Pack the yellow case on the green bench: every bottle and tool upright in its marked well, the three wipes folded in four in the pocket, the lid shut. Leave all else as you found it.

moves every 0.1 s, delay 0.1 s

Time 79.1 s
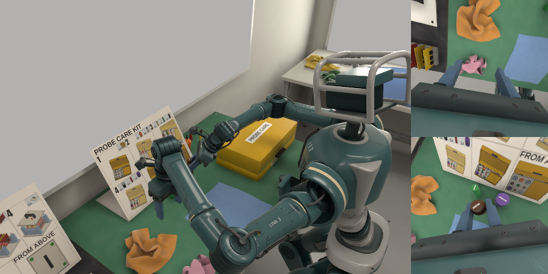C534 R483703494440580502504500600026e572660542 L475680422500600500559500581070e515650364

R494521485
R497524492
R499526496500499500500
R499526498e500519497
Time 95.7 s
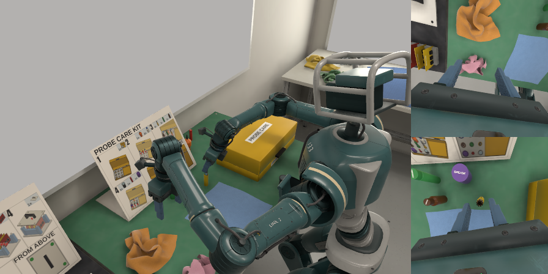C534 R503712514471595514545500589038e578659553 L475680422500600500559500581070e515650364

R498475515501500502500
R495483525502500504500
R493491534503500505503
R492497538503500506500
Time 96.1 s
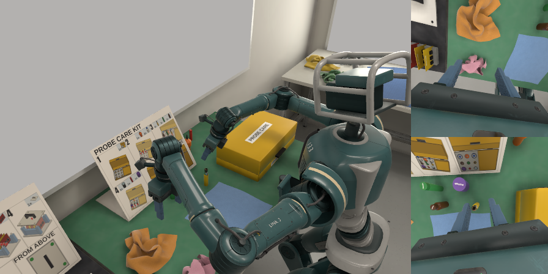C534 R501704525466592517545500589041e582656557 L475680422500600500559500581070e515650364

R492499539503500506500
R492499539503500506500
R491499538503500506500
R491500538503500506500
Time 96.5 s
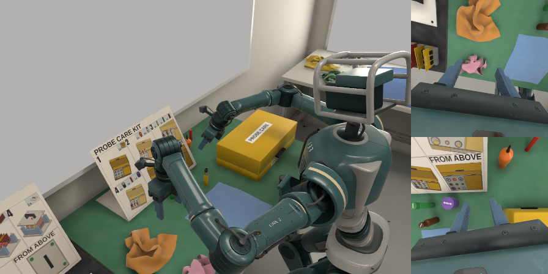C534 R498703542457588521545500589041e588656564 L475680422500600500559500581070e515650364

R491500538503500506503
R492499538503500506500
R492499539503500506500
R492499538503500506500
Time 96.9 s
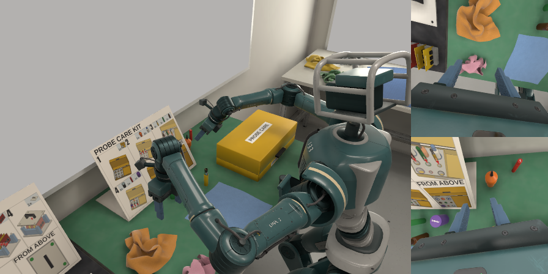C534 R494703559450583525545500589044e593658568 L475680422500600500559500581070e515650364

R491499538503500507500
R491499538503499507500
R492499538503500506500
R492498538503500506500
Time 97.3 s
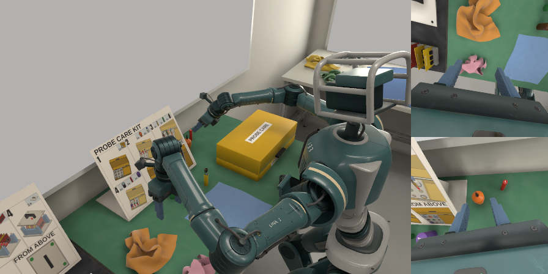C534 R491703577442576529545500589044e597660571 L475680422500600500559500581070e515650364

R491499538503500506503
R491501538503500507500
R491504535503500507500
R492509527502500505500
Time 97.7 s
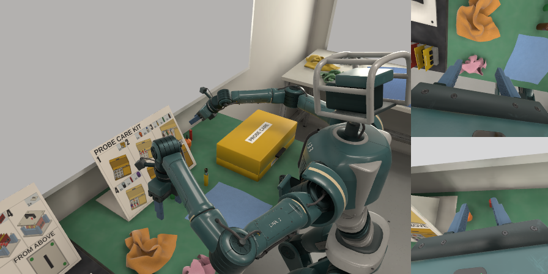C534 R487704594435569533545500589047e598663572 L475680422500600500559500581070e515650364

R493514518
R494517511501500501500
R495519506
R495520503
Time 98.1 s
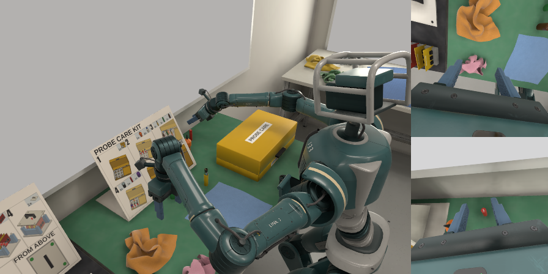C534 R485712599434567533545500589047e595668570 L475680422500600500559500581070e515650364

R496519502
R497516501
R497512501
R498509501
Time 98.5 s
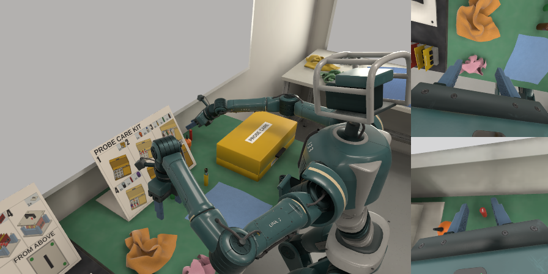C534 R483719600434567534545500589047e592671567 L475680422500600500559500581070e515650364

R499506500
hold
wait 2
R500501500
R500502501
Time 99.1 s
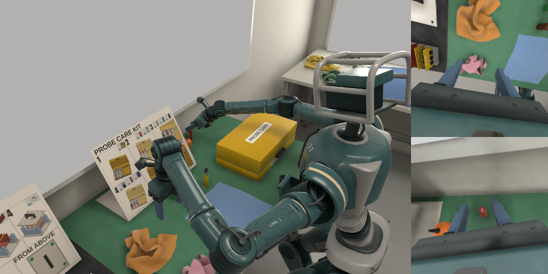C534 R483720600434567534545500589047e592672567 L475680422500600500559500581070e515650364

R500505501
R500507500
R500510500500500501500
R500512501499500501497
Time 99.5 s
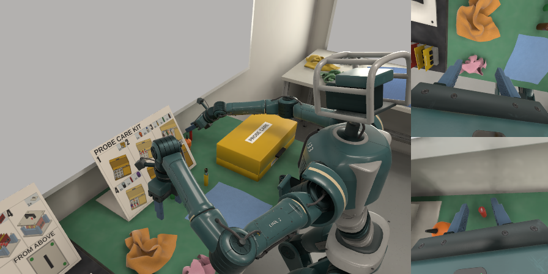C534 R483723600434567534545500589047e592673566 L475680422500600500559500581070e515650364

R500514501
R500512501
R500511500500500500497
R500508500
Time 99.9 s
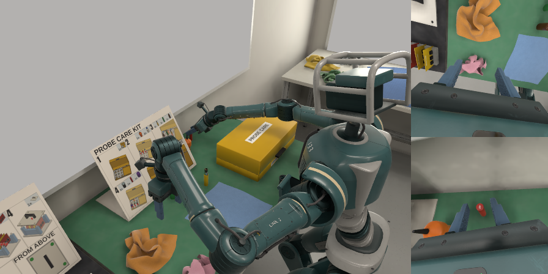C534 R483728601433567533545501589041e591676565 L475680422500600500559500581070e515650364

R499505500500500500497
R499503500
R500502500500500500497
hold
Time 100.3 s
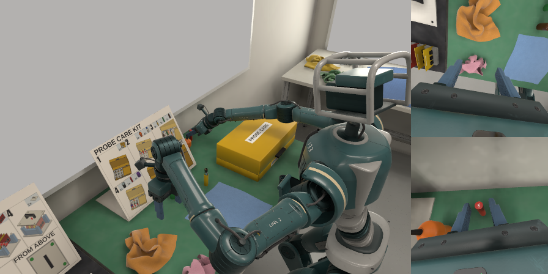C534 R483731601433567533545501589035e591677564 L475680422500600500559500581070e515650364

hold
hold
R500500500500500500497
hold
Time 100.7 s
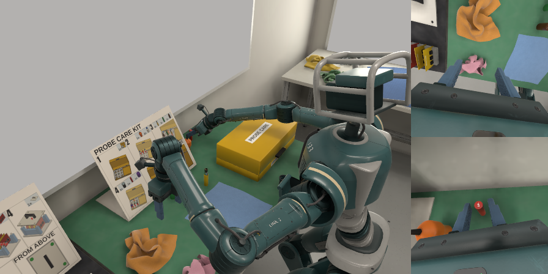C534 R483731601433567533545501589032e591677564 L475680422500600500559500581070e515650364

R500500500500500500497
hold
R500500500500500500497
hold
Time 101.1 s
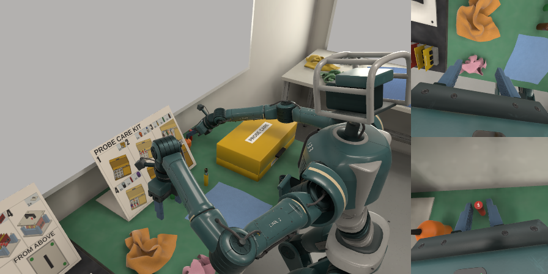C534 R483731601433567533545501589026e591677564 L475680422500600500559500581070e515650364

R500500500500500500497
hold
R500500500500500500497
hold
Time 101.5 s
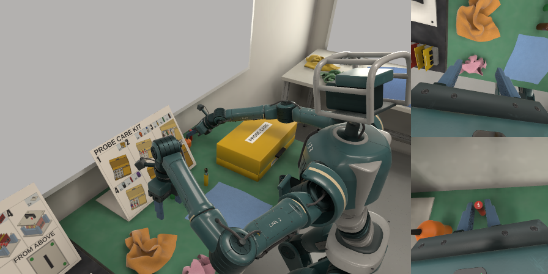C534 R483731601433567533545501589020e591677564 L475680422500600500559500581070e515650364

R500500500500500500497
hold
R500500500500500500497
hold
